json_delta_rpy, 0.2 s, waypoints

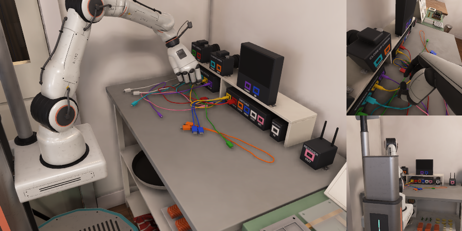R 685 187 936, 35 21 -91, 3 -98 -21, 7, tips 24 46 155, 25 87 157, 9 62 105, -14 57 93, -31 56 84. Base. Camera 55 -946 1504, 36 78 -51, 91 -42 -1

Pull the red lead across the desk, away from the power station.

{"arm": {"position": {"x": -51.4, "y": -11.0, "z": -6.5}, "rotation": {"roll": -6.8, "pitch": -2.7, "yaw": -1.3}, "grip": 0.04, "thumb": {"thumb_x": 0.0, "thumb_y": -0.3, "thumb_z": 0.2}, "index": {"index_x": 0.4, "index_y": 0.1, "index_z": -0.2}, "middle": {"middle_x": -0.4, "middle_y": 0.3, "middle_z": -0.1}, "ring": {"ring_x": 0.0, "ring_y": 0.1, "ring_z": -0.4}, "little": {"little_x": 0.2, "little_y": 0.0, "little_z": -0.6}}, "base": {"forward": 0.1, "left": -0.1, "turn_left": 0.0}}
